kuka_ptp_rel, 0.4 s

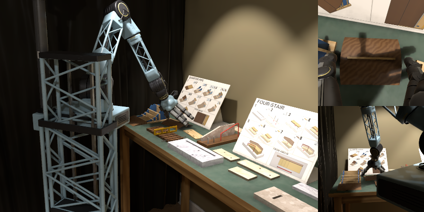R joints -17 41 -36 131 -29 -20 143, 652 -200 894, 47 -28 -84, -49 -87 2, 152, tips 0 -93 176, 30 125 157, 0 91 178, -30 124 157. Torso joints 535. Camera -1328 -897 1505, 90 37 -25, 38 -92 1

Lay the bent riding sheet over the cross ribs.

PTP_REL {A1 3.36, A2 0.45, A3 3.47, A4 -1.47, A5 -2.55, A6 2.13, A7 0.94}
